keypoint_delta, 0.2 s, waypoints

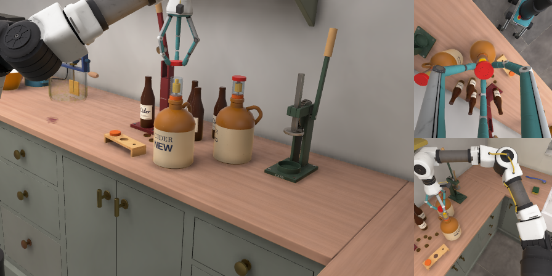R -81 248 1457, 0 100 0, -90 0 44, 42, tips 0 -25 198, 25 15 199, -23 15 199. Camera 598, 2 33 95, 100 -7 0

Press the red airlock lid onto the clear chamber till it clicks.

R501504500486499506512499493t500529490i460475483m538477483
